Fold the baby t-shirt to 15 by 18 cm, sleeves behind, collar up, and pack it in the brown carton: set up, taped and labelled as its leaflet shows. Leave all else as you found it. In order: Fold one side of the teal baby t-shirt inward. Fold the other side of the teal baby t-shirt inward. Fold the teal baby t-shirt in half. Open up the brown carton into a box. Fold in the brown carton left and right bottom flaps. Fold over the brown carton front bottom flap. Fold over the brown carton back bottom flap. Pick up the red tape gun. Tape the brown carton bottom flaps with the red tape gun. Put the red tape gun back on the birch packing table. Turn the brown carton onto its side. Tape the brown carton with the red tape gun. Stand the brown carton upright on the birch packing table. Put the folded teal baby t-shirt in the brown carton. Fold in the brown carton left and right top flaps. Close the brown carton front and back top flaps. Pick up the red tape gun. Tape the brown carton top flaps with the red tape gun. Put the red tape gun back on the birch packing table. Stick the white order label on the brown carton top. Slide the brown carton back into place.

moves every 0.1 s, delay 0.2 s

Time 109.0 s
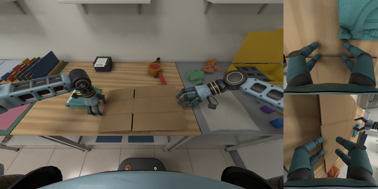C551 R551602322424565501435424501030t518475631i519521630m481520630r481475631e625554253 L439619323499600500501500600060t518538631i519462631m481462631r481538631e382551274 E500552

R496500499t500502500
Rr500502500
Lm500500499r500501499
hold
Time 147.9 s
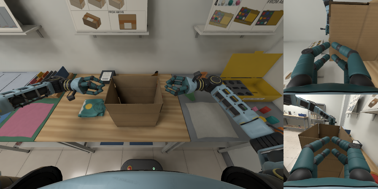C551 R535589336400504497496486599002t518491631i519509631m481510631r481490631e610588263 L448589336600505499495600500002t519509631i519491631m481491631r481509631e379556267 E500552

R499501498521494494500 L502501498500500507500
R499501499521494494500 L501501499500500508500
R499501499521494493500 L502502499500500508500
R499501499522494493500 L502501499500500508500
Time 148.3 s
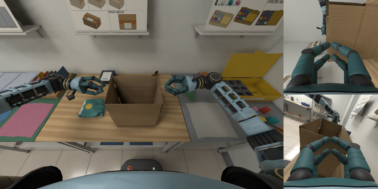C551 R534589336401511492489466593002t518491631i519509631m481510631r481490631e609588266 L448589336599513499487599500002t519509631i519491631m481491631r481509631e378554266 E500552

R498501498522494493500 L502501498500500508500
R498501498522494494500 L502501498500500508500
R498502498522493494500 L502501498500500508500
R499502498522493494500e500495505 L502501499501500508500
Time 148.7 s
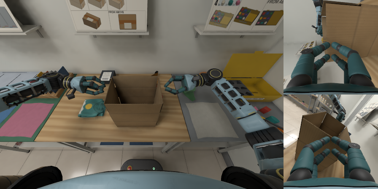C551 R534590336403521490480445581002t518491631i519509631m481509631r481490631e608587268 L449590336598522499478598500002t519509631i519491631m481491631r481509631e378553266 E500552

R499502498522493494500 L502501499501500508500
R499501498521494493500 L502502499500500508500
R498501498521494493500 L502501498500500508500
R498501498522494493500 L502501498500500508500
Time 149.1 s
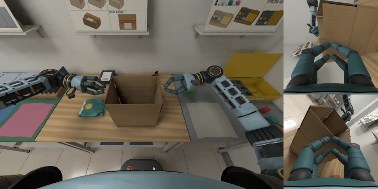C551 R533591336405530489470429564002t518491631i519509631m481509631r481490631e608586269 L449591336595530499470595500002t519509631i519491631m481491631r481509631e378552265 E500552

R498501498522494494500 L502501498500500508500
R499502498522494494500 L502501498500500508500
R499502498521494494500 L502502499500500508500
R499502498521494494500 L502501499500500508500
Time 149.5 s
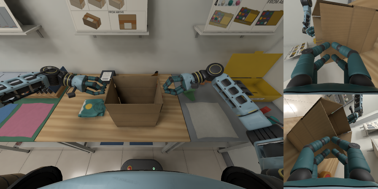C551 R533592335409540491460419543002t518491631i519509631m481509631r481490631e608585269 L450592336592539499461592500002t519509631i519491631m481491631r481509631e378551265 E500552

R499501498520494494500 L502501499500500507500
R499501498518495495500 L502501498500500507500
R499501498516495495500 L502501498500500506500
R499501498514496496500 L502501498500500505500
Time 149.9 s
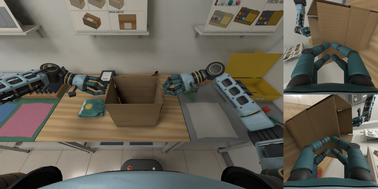C551 R532593335412548495452414520002t518491631i519509631m481509631r481490631e609585269 L450593336589546499454589500002t519509631i519491631m481491631r481509631e378550265 E500552

R499501498512496497500 L502501499500500504500
R500500498510497497500 L501500499500500504500
R500500498 L501500499
hold
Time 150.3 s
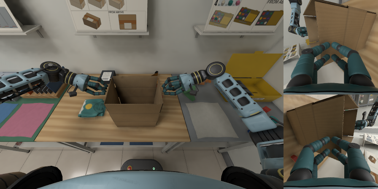C551 R532594335415552499448415504002t518491631i519509631m481509631r481490631e609585268 L451593336586551499449586500002t519509631i519491631m481491631r481509631e378549265 E500552

hold
hold
R494499499500500498500 L507498499501500502500
R487498499500500496500 L513498499501500505500
R480497499500500493500 L520498499501500508500
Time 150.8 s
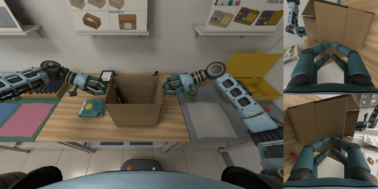C551 R532594335416554500446416500002t518491631i519509631m481509631r481490631e610585268 L451594336585553499447585500002t519509631i519491631m481491631r481509631e378548265 E500552

R477498499500501490500 L523498499500500510500
R478499499500500489500 L523498499500500511500
R480500499500500488500 L521499498500500512500
R482501499500500488500m500502501 L519501498500500512500i500498501e509485514
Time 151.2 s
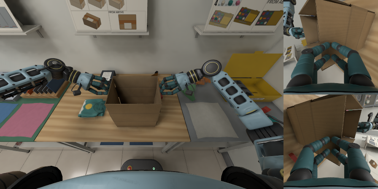C551 R527593335419559500441419501002t518491631i519509631m481509631r481490631e608584272 L455593336581559500441581501002t519509631i519491631m481491631r481509631e379547267 E500552

R482502499500500488500i500502501m500503501 L518502498500500512500m500497501
R483503499500500488500 L518504499500500512500i500496502m500496502
R483504499500500488500i500504502m500505502 L518505499500500512500i500495502m500495502
R484506498500500488500 L517506499500500513500i500494502
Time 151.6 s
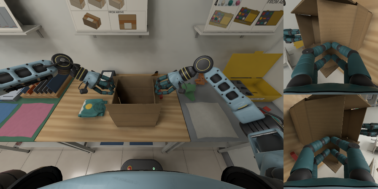C551 R521594335428569500431428501000t518491631i519507630m481507630r481490631e604582278 L461594336572569500431572501000t519509631i519493630m481493630r481509631e382543272 E500552

R484507498501500488500i500505502m500506502 L516507499500500513500i500494502m500494502
R485508498501500488500i500505502m500506502 L516508498500500512500i500494502m500494502
R485509498500500488500i500506502m500506502 L515509498500500512500i500494502m500494502
R486510499500500488500m500506502 L514510498500500512500m500494502
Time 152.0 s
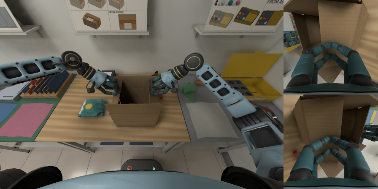C551 R516596335438579500421438501000t518491631i519507630m481507630r481490631e599581283 L466596336562579500421562501001t519509631i519492630m481492630r481509631e385538277 E500552

R487511499500500488500 L513511499500500512500i500495502
R489511499500500488500i500505502m500505502 L512511499500500513500i500495502m500495502
R491512499500500487500 L511511499500500513500
R491512499500500488500e484492513 L509512499500500513500
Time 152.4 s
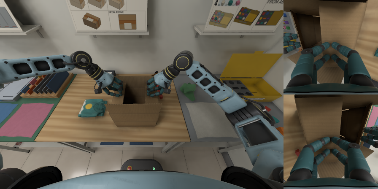C551 R512599335449586501414449501003t518491631i519510631m481510631r481490631e594579289 L470599335551586500414551501003t519509631i519490631m481490631r481509631e391534282 E500552

R492513499500500488500i500501501m500501501 L508513499500500512500i500498501m500498501
R493514499500500488500i500498499m500498499 L507513499500500512500i500502499m500502499
R494514499500500488500i500497499m500496499 L506514499500500512500i500504499m500504499
R496512499500500489500t500499500i500497498 L505512499500500511500r500501500
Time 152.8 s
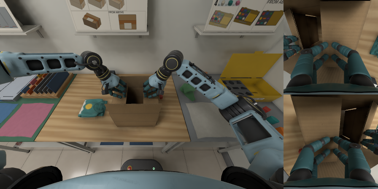C551 R509603335462592500408462501006t519491631i519513633m481514633r481491631e589577293 L473603336538593500407538501007t519509631i519486633m481486633r481509631e397531287 E500552

R497510499500500491500m500497499 L504510499501500509500i500503499
L503507499t499501500m500501499
R499504499500500497500i500499500 L501505499500500503500
hold
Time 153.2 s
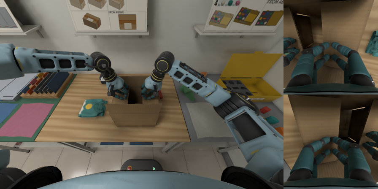C551 R508607335474597500403474501003t519491631i519510631m481510632r481491631e584575296 L475606336526597500403526501004t519509631i519490632m481490632r481509631e403528291 E500552

hold
L500501499
hold
R500503499500500500500r500499501 L500502499500500501500
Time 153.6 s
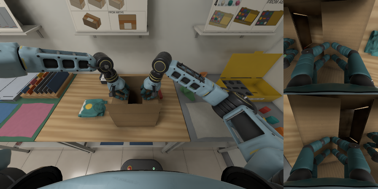C551 R508607335477597500403477501003t518491631i519510631m481510631r481491631e583575296 L475607336523597500403523501003t518509631i519490631m481490631r481509631e405527292 E500552

R500504499500500498500 L501504499500500502500t500502501
R499506499500500496500 L501506499500500504500r500501501
R499507499500500495500 L501507499500500505500t501502501
R499509499500500494500t500498501 L501508499500500506500
R500509499500500494500 L501509499500500507500
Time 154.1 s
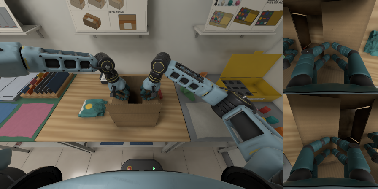C551 R508608335479598501402479501003t518491631i519510631m481510631r481491631e582575297 L475608336521598500402521501003t518509631i519490631m481490631r481510631e406527292 E500552

R500509499500500493500 L500509499500501507500
R500509499500500493500 L500509499500500507500
R500509499499500493500r500499500 L500509499500500507500
R501509499500500494500 L499509499500500507500
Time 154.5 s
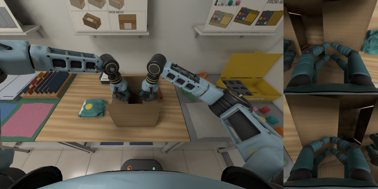C551 R507611335486599501401486501003t519490631i519510631m481510631r481491631e580574298 L475611336513599500401513501003t519510631i519490631m481490631r481509631e410526294 E500552

R501509499500500494500 L499509499499500507500
R502509499500500494500 L498509499499500506500
R502509499 L498509499
R502509499500500497500t500499501 L498509498500500503500
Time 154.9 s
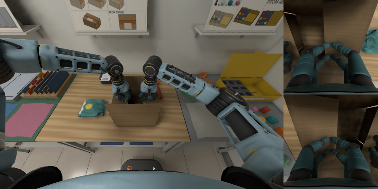C551 R508613335494600501400494501003t519490631i519510631m481510631r481490631e577574299 L475613336506600500400506501003t519510631i519490631m481490631r481509631e414526296 E500552

R503509499 L497509498
R503509499500500499500 L497509498t499501500
R504509499500500499500r500501500 L497508499500500501500
R504508498r500501500 L496508499500500501500
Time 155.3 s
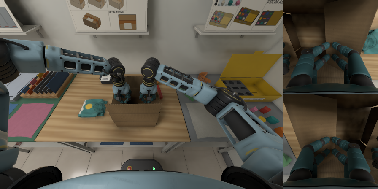C551 R508616335497600501400497501002t519491631i519510631m481510631r481490631e576574299 L474616335502600500400502501003t519510631i519490631m481490631r481509631e416526297 E500552

R504508498499500499500r500500499 L496508499500500502500r500502500
R504508499499500499500r500499500 L496508499t500502501
Rr500499500 L496506499
R502505499500500499500t500497501
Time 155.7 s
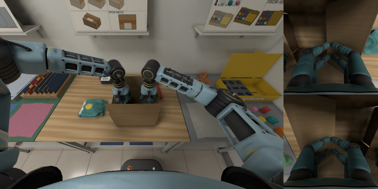C551 R509618335499600500400499501002t518491631i519510631m481510631r481491631e576575299 L473618336501600501400501501003t518509631i519490631m481490631r481509631e416527297 E500552

hold
R501502499 Lr500502501
hold
hold
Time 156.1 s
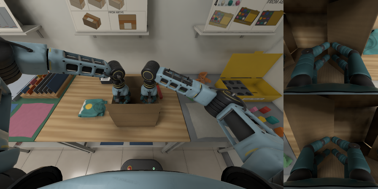C551 R510619335500600500400500501002t519491631i519510631m481510631r481491631e576575299 L472619336500600500400500501003t518509631i519490631m481490631r481509631e416527298 E500552

Lt501502501
Rt501497500
hold
Lt500502501
Rt500497501
hold
R501500498r500499501 L500500498
R499496498500500501500 L502497498t500502501
R497492499t499496502 L504492498499500499500r500502501
R495486499500499502500 L506487498499500498500
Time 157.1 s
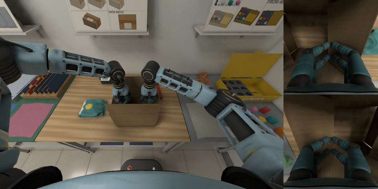C551 R510619335500600500400500501003t519491630i519510631m481510631r481491631e576575298 L472619335500600500400500501003t519510631i519490631m481490631r481510631e416527297 E500552

R494483499500499504500 L506484499499500496500
R496481498500499507500 L504482499500500493500
R498480498500500510500t500498501 L502480499500499490500r500501501
R500480499500500513500 L500480499500499487500
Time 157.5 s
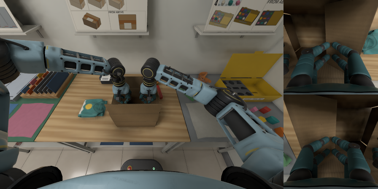C551 R508615335497600500400497500004t518489632i519510631m481510631r481490631e576574299 L474615335503600499400503501004t519510632i519490631m481490631r481510631e416526297 E500552

R501480499500500514500t500499500 L499480499500500486500
R502479499500500513500 L498479499500500487500
R504477499500500511500t501500500 L497478499500500489500
R507475499500500508500 L494474499500500492500t500500499
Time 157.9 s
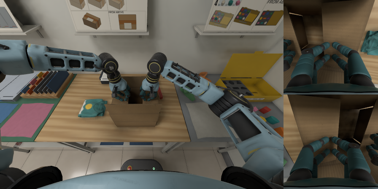C551 R508608335483599500401483500005t518489632i519510631m481510631r481490631e580574298 L475608335517599499401517501004t519511632i519490631m481490631r481510632e409526293 E500552

R510472499500500505500t501501500 L491472499500500495500t500499499r500499499
R513470499500500504500t500502500 L488470499500500497500
R515470499500500503500t500502499 L486470499500500497500t500499500
R516470499 L485471499
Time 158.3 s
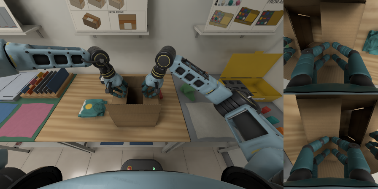C551 R510600335474597500403474500004t519489632i519510631m481510631r481490631e584573296 L473600335526597500403526501004t519511631i519490631m481490631r481510632e402526289 E500552

R516471499e509485501 L485471499
R516472499e511481501 L485472499e493492489
R516474499e513477500 L484474499
R516476499 L485477498
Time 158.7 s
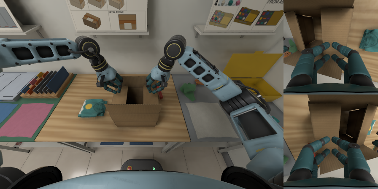C551 R515590335472596500404472500003t519491631i519510631m481510631r481490631e587570296 L468590335528596500404528500004t519510631i519490631m481490631r481509631e397525284 E500552

R515479498 L487479498
R512483498 L489483499
R510487499e506489499 L491486499
R506492499e505491499 L494491499
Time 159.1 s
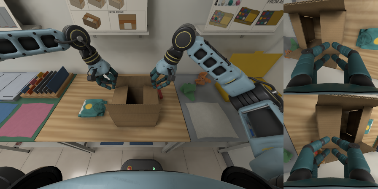C551 R519583335472596500404472500003t519491631i519510631m481510631r481490631e591563296 L463583335528596500404528501003t519510631i519490631m481490631r481509631e395523281 E500552

R504495499
hold
R501499499
hold
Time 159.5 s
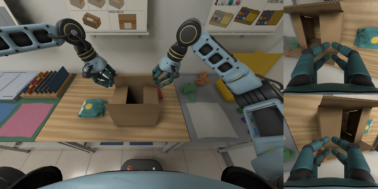C551 R521580335472596500404472500003t519491631i519510631m481510631r481490631e593560295 L461580335528596499404528500003t519510631i519490631m481490631r481509631e394522279 E500552

hold
R502499499500500501500 L502499500501503501500t500512500i500488500m500488500r500512500
R505499499500500502500 L503498501501506501500t500514500i500486500m500486500r500515500
R508499500500500504500 L505498503501509502500i500487500r500513500
R510500500500500505500 L506497504501510502500
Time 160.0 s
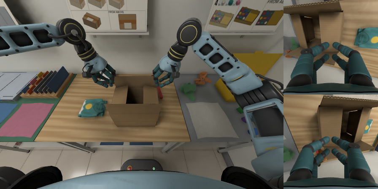C551 R522580335472596500404472500003t519491631i519510631m481510631r481490631e594560295 L461580335527596499404527502013t519515631i519486631m481486631r481514631e394522279 E500552

R511500500500500506500 L508497505502512503500
R513499500500500506500 L509496506502513503500
R514498500500500507500 L509497506503515504500
R516499499500500508500 L510497507503517504500
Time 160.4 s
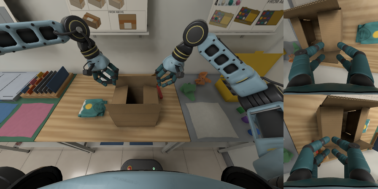C551 R525580335467594500406467500003t519491631i519510631m481510631r481490631e596562293 L463579337525597498404525514031t519524631i519476631m481477631r481524631e397522282 E500552

R517499500500500509500 L512497508503519504500
R518499500500500509500 L513496508503520504500
R519499501500500510500 L514497509503521504500
R519499501500500510500 L514497509504521505500
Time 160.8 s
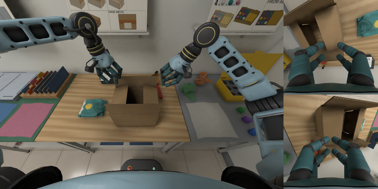C551 R529579336458591500409458500003t519491631i519510631m481510631r481490631e601563289 L466578340520598496408520533032t519524631i519476631m481476631r481524631e402521286 E500552

R519499500500500510500 L514498508504522505500
R519498500500500510500 L514498508504522505500
R519499500500500509500 L514498508503522505500
R519499500500500510500 L514498508503521504500
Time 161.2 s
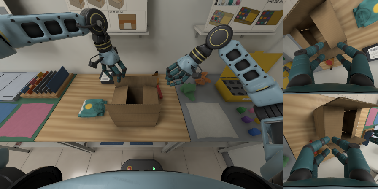C551 R535579336448586500414448500003t519491631i519510631m481510631r481490631e607565283 L470578343513599496417513555032t519524631i519476631m481476631r481524631e408520290 E500552

R519499500500500510500 L514499508503521504500
R518499501500500509500 L515499508504521504500
R513499500500500506500 L515499507504521505500
L515500507504522505500
